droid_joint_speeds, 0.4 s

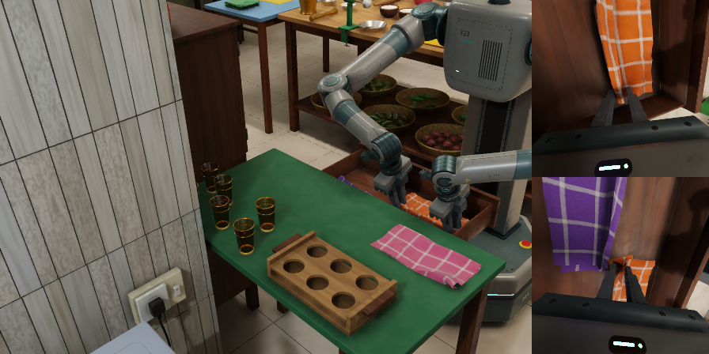R joints 68 14 -91 87 -92 89 -16, 496 1 652, -34 0 -94, -94 1 34, 20. L joints 74 37 -99 98 92 -83 -30, 498 201 651, -34 0 -94, -94 1 34, 28. Torso joints 590. Base. Camera 1695 837 1648, -53 -67 -52, -76 65 -7

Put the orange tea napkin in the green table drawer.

[0.03, 0.01, 0.02, 0.06, 0.02, 0.02, 0.04, 0.84, 0.04, 0.01, 0.02, 0.04, 0.03, -0.03, 0.02, 0.78, 0.000, -0.001, 0.000, 0.000]
